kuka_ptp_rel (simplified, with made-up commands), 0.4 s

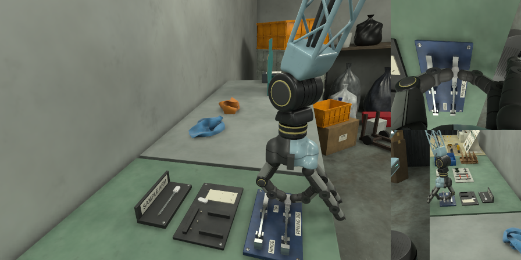R joints 2 36 -14 123 21 23 139, 574 -126 30, 0 0 -100, -99 -14 0, 7, tips 0 -17 159, 30 110 169, 0 13 160, -30 109 170. Torso joints 476. Camera 494 440 440, 47 -81 -36, -88 -48 -8

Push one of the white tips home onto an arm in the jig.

PTP_REL {A1 -0.88, A2 -0.15, A3 -0.08, A4 0.39, A5 0.22, A6 -0.22, A7 0.55}
GRIP(0.0)
SET_index({index_x 0.0, index_y -0.1, index_z -0.7})
SET_ring({ring_x 0.0, ring_y -3.0, ring_z 2.1})
